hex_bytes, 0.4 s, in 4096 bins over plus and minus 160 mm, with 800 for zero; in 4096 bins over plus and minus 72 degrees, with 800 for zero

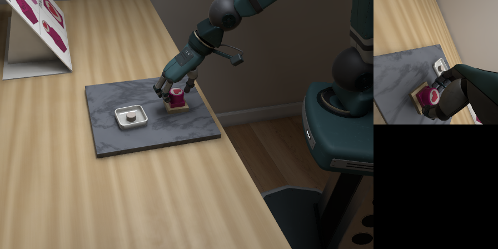R 5 566 813, -5 95 30, -86 11 -49, 44, tips 16 18 124, 22 76 125, 4 76 125. Camera 628, 3 64 77, 100 -5 0

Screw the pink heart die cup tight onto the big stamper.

81D7F78037396016518BD800800800800800800800800800
